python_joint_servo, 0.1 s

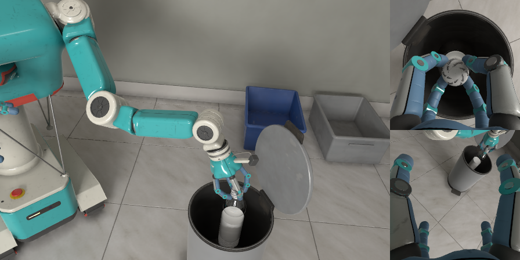R joints 60 31 -20 143 62 -85 119, 410 -23 646, 24 81 -53, 86 -43 -27, 126, tips 0 -73 123, 72 0 123, 0 72 123, -72 0 123. L joints 82 2 64 66 -38 -73 122, 728 418 426, 42 18 -89, 85 -41 32, 28, tips 0 22 123, 21 0 123, 0 -20 123, -21 0 123. Torso joints 40. Camera 1084 -46 1078, -60 51 -61, 63 78 3
right.servo_j([1.039, 0.549, -0.344, 2.493, 1.076, -1.479, 2.083])
right.gripper.move(0.126)
right.move_thumb(0.000, -0.073, 0.123)
right.move_index(0.072, 0.000, 0.123)
right.move_middle(0.000, 0.072, 0.123)
right.move_ring(-0.072, 0.000, 0.123)
left.servo_j([1.432, 0.032, 1.121, 1.147, -0.657, -1.280, 2.135])
left.gripper.move(0.028)
left.move_thumb(0.000, 0.022, 0.123)
left.move_index(0.021, 0.000, 0.123)
left.move_middle(0.000, -0.020, 0.123)
left.move_ring(-0.021, 0.000, 0.123)
torso.move(0.040)

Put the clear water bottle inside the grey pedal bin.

right.servo_j([1.037, 0.549, -0.344, 2.494, 1.076, -1.478, 2.082])
left.servo_j([1.374, 0.051, 1.136, 1.020, -0.632, -1.138, 2.177])
left.gripper.move(0.013)
left.move_thumb(0.000, 0.005, 0.115)
left.move_index(-0.003, -0.001, 0.110)
left.move_middle(0.000, 0.005, 0.109)
left.move_ring(0.002, -0.001, 0.110)
